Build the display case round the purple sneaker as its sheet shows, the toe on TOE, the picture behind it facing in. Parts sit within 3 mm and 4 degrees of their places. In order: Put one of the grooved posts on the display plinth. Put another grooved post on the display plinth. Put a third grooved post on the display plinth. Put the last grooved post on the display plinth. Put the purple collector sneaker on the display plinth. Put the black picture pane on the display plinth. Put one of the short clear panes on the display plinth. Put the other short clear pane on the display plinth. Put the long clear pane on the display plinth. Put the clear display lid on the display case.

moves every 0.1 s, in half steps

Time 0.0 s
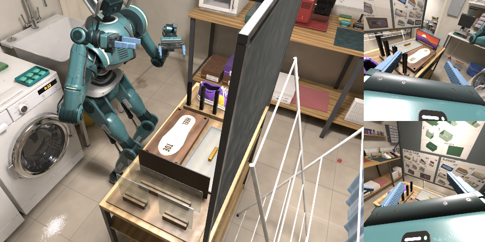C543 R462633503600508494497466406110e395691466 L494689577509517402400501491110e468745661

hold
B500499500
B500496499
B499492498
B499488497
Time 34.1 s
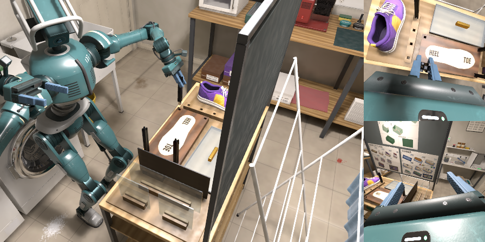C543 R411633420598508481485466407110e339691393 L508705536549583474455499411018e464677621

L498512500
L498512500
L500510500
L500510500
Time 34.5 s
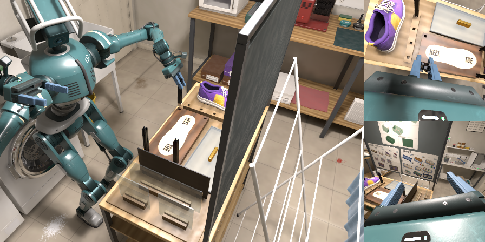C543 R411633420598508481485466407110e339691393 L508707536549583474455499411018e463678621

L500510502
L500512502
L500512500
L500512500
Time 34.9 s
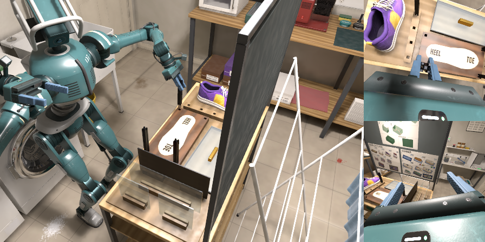C543 R411633420598508481485466407110e339691393 L508710536549583474455499411018e463679621

L500510500
L500510500
L498512500
L498512500
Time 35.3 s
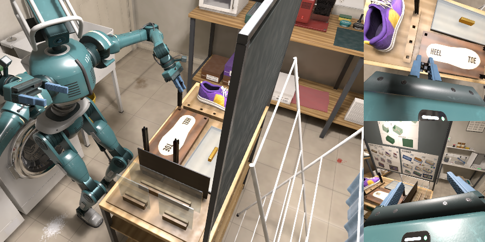C543 R411633420598508481485466407110e339691393 L508712536549583474455499411018e463679622

L500512500
L500510500
L500512500
L500512500
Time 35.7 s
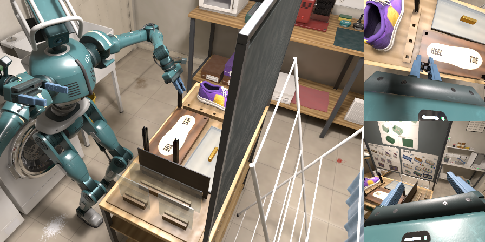C543 R411633420598508481485466407110e339691393 L508715536549583474455499411018e462680622

L500512500
L500510500
L500510500
L500510500
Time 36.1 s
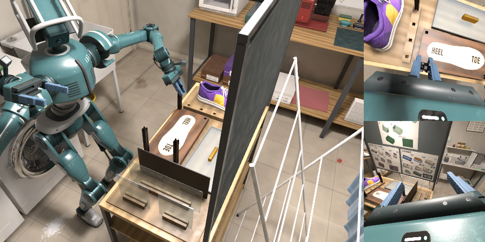C543 R411633420598508481485466407110e339691393 L508717536549583474455499411018e462681622

L500512500
L500510500
L500508500
hold
L500502500
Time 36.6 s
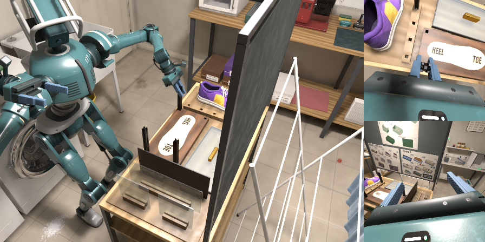C543 R411633420598508481485466407110e339691393 L508719536549583474455499411018e462681622

hold
L500502500500500500514
hold
hold
hold
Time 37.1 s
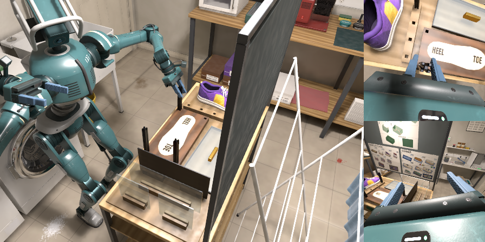C543 R411633420598508481485466407110e339691393 L508719536549583474455499411032e462681622

hold
hold
L498478502500500500514e500488500
L496456503e500480502
L504430501
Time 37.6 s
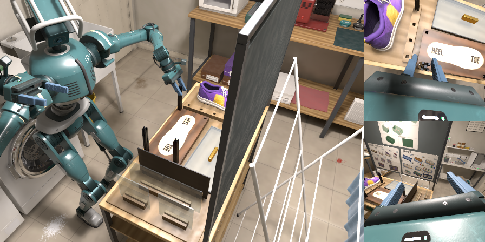C543 R411632420598508481485466407110e340691393 L507715536549583474455499411041e462679622

L518418497
L551428490500500498500
L581452484497500494500
L600478479497500492500
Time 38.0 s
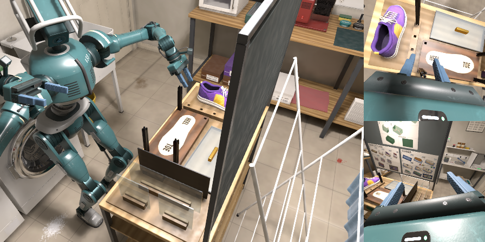C543 R411633420598508481485466407110e340691393 L517701534550582474455499411046e466676617

L606492478497500490500
L608500476497500490500
L608500476497500492500
L608500476497500492500e529498447
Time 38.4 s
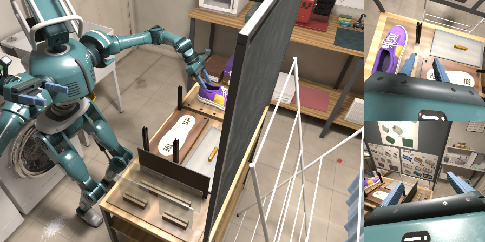C543 R411633420598508481485466407110e340691393 L539699530554579472455499411046e473678607

L608500478497498490500
L606508478497498490500
L598520477497500490500
L580538480497500492500
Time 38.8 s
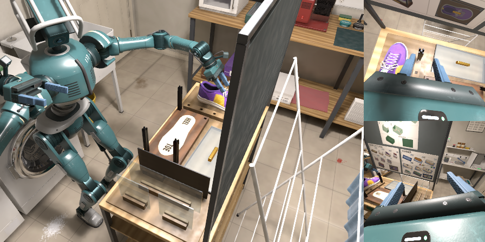C543 R411632420598508481485466407110e339691393 L561701525559575470455499411046e478678594

L558552485
L541564488
L527568490
L517562493
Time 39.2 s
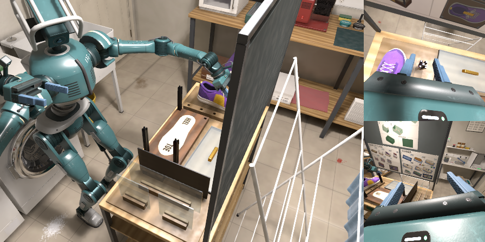C543 R411633420598508481485466407110e339691393 L570712522560574470455499411046e480682587

L512546496
L506526497
L502512500
hold
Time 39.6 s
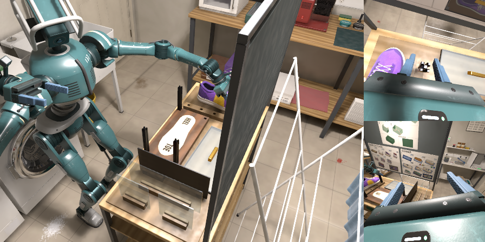C543 R411633420598508481485466407110e339691393 L572719522560574470455500410046e480685585

hold
hold
L500500498500500500460
L500500500500500500460
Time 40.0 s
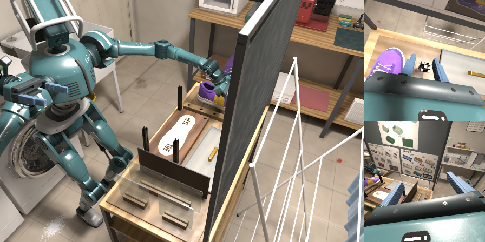C543 R411633420598508481485466407110e339691393 L572719522560574470456500410038e480685585

L500500500500500500460
L500500500500500500467
hold
hold
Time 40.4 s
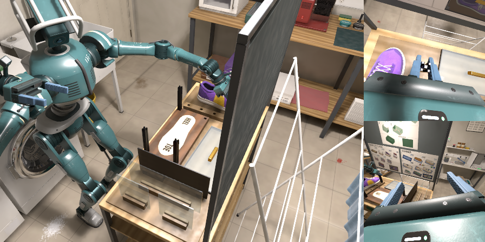C543 R411633420598508481485466407110e339691393 L572719522560574470456500410018e480685585

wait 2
L500480500
L500460500
L500436500
L494428501
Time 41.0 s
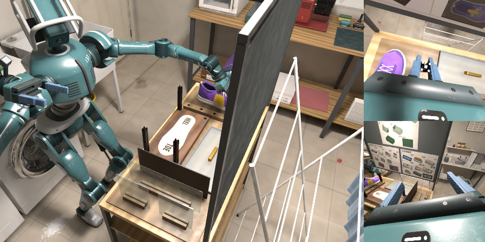C543 R411633420598508481485466407110e339691393 L572712522560574470456500410018e480682585

L475424498
L449434495
L424456493
L408482491498500500500
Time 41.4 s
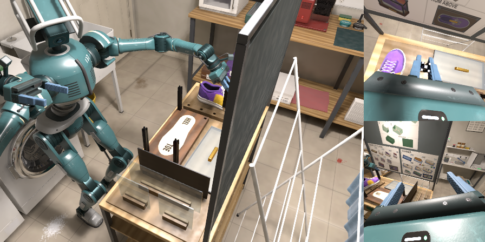C543 R411633420598508481485466407110e339691393 L562699521561574470456500410018e479678591

L404500490
L412508493
L434512494e490498528
L457514494
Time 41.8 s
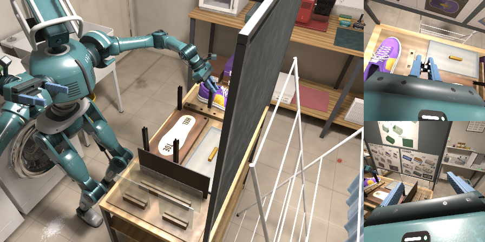C543 R411632420598508481485466407110e339691393 L545699519561573469456499410018e476678600

L479514497
L492512499500500502500
L500508500
L500506500
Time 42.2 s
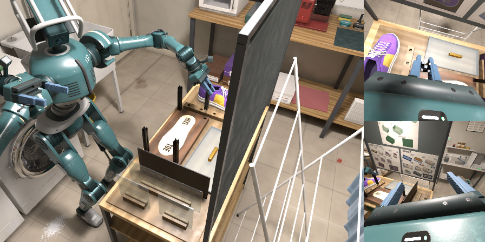C543 R411633420598508481485466407110e340691393 L542702519560574469456499410018e476679601

L500506500
L500506500
L500506500
hold
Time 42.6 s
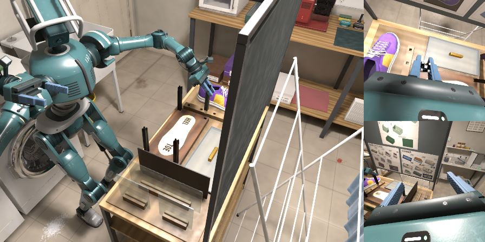C543 R411633420598508481485466407110e340691393 L542703519560574469456499410018e476679601

L500502500
hold
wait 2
L500502500
L500506500
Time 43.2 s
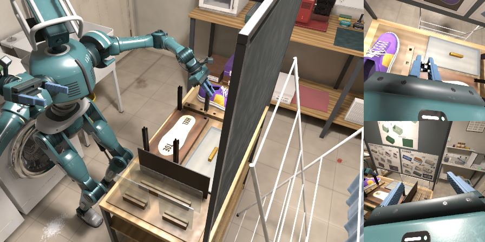C543 R411633420598508481485466407110e339691393 L542704519560574469456499410018e476679601

L500510500
L498512500
L498512500
L500510500
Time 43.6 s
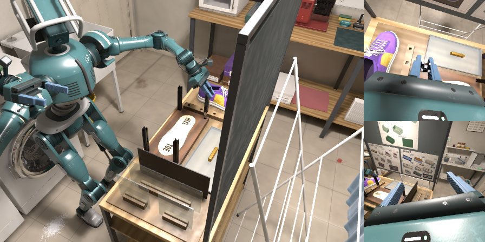C543 R411633420598508481485466407110e339691393 L542706519560574469456499410018e475680601

L500510500
L500512500
L500512500
L500512500
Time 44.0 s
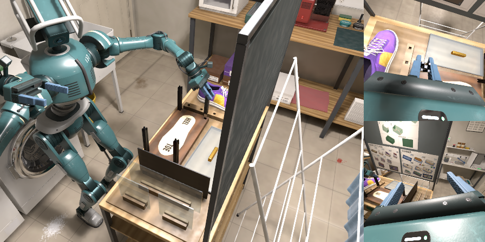C543 R411633420598508481485466407110e339691393 L542709519560574469456499410018e475681601

L500510500
L500510500
L500510500
L500512500
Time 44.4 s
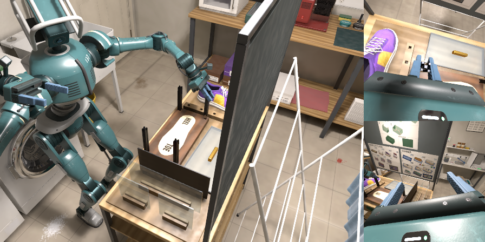C543 R411633420598508481485466407110e339691393 L542711519560574469456499410018e475682602

L500512500
L500512500
L500512502
L500514500
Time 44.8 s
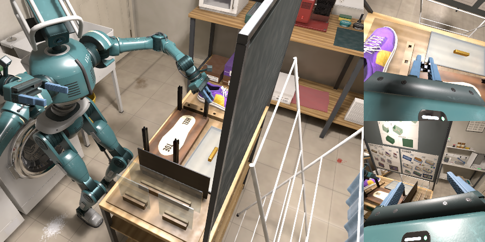C543 R411633420598508481485466407110e340691393 L542713519560574469456499410018e475683602

L500512500
L498510500
L498512500
L500512500
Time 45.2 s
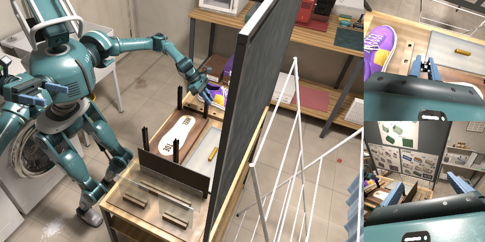C543 R411633420598508481485466407110e340691393 L542716519560574469456499410018e475684602

L500512500
L500510500
hold
hold
L500502500500500500514
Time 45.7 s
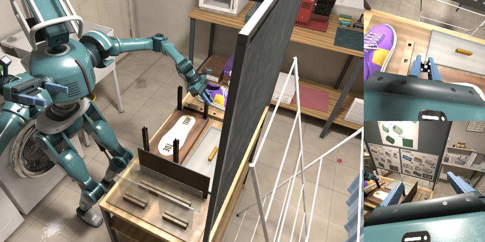C543 R411632420598508481485466407110e340691393 L542718519560574469456499410018e475685602

hold
hold
hold
hold
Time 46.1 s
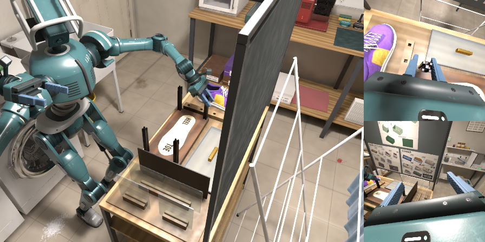C543 R411633420598508481485466407110e340691393 L542718519560574469456499410032e475685602

hold
hold
hold
L498480500500500500540
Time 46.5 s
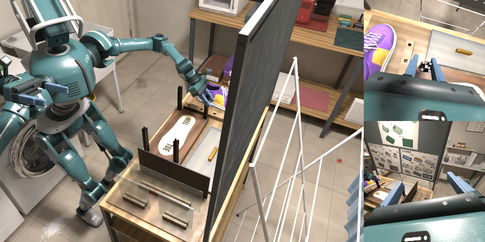C543 R411633420598508481485466407110e340691393 L542718519560574469456499410032e475685602

L497456505500500500540
L496428517500500500540
L501420532500500502540
L513442561503500506540
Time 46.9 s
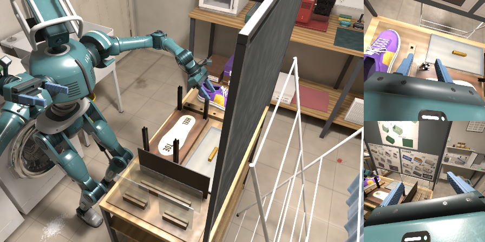C543 R411633420598508481485466407110e340691393 L541705522560574469456499410060e474681604

L527476587506500511540
L537508600506500513540e480488539
L539522599506500511532
L538534595506500511500
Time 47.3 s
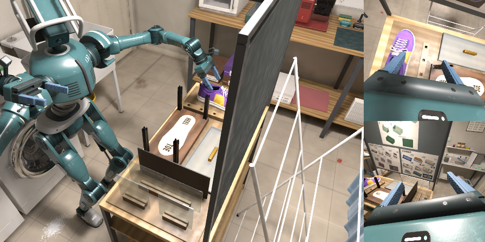C543 R411633420598508481485466407110e339691393 L548704541554580472456499410096e470678612

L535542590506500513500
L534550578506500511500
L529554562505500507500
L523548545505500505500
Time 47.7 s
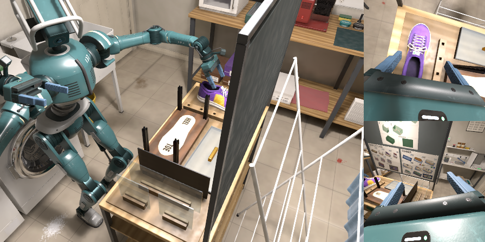C543 R411632420598508481485466407110e339691393 L555714558547585475455499411110e468680614

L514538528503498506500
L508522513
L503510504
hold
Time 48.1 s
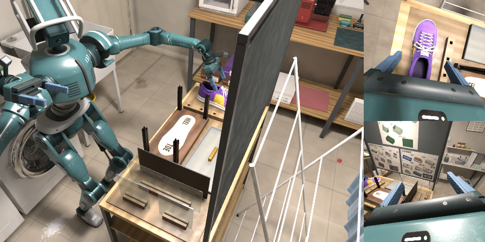C543 R411633420598508481485466407110e339691393 L557720561545586477456499410110e469681614

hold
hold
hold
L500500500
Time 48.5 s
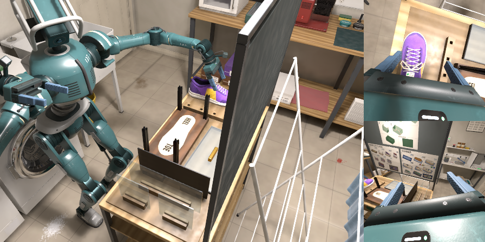C543 R411633420598508481485466407110e339691393 L557720561545586477456499410110e469681614

hold
L495504507
L486512516
L485528520
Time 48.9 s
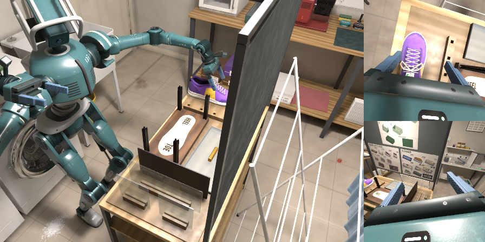C543 R411633420598508481485466407110e339691393 L556721563545586477456499410110e467682615

L494544513
L503556504
L506562497
L506556497
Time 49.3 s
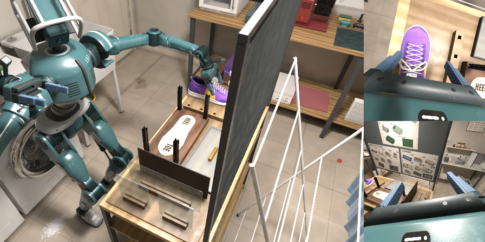C543 R411633420598508481485466407110e339691393 L556731564545586477456499410110e466685616

L506544497
L503540495500502502500
L501538494
hold
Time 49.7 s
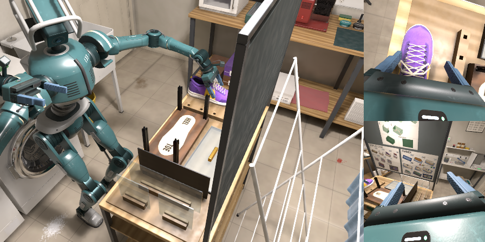C543 R410632420598508481485466407110e340691393 L557735565548585479457502410110e467686616

hold
hold
L487512496493500507500
L479500505493498507500
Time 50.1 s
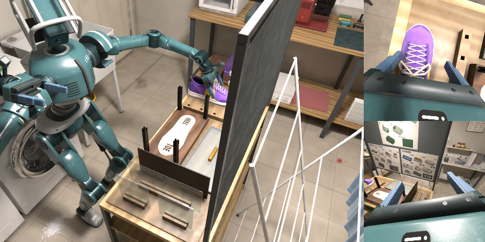C543 R411633420598508481485466407110e339691393 L557735565548585479457503410110e467686616

L464478517493496509500
L456456531493492507500
L461442534494492503500
L464448532497492505500
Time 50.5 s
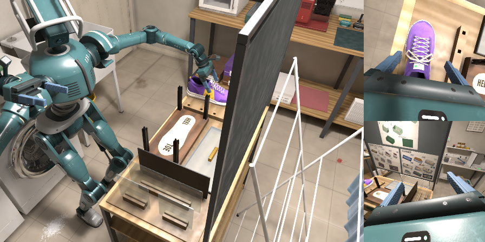C543 R411632420598508481485466407110e339691393 L549728571546586479461498408110e461683623

L471458524498494502500
L480470517500494502500
L489488510
hold
